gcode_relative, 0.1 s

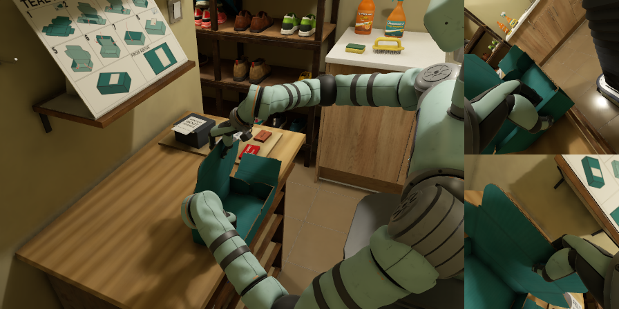R 535 -32 202, 6 -1 -100, 100 4 6, 0, tips 14 33 103, 18 43 103, 3 43 104. L 453 104 35, 0 5 -100, -4 100 5, 15, tips 13 -23 103, 15 -50 103, 4 -51 103. Base. Camera 118 688 767, 39 -73 -56, -90 -44 -4

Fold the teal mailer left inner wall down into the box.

T2 G91 G1 X0.0 Y0.0 Z0.0 A0.0 B0.0 C0.0 S0.4
T2 M100 (thumb) 0.0 -1.0 -1.1
T2 M100 (index) 0.0 1.5 0.1
T2 M100 (middle) 0.1 1.4 -0.2
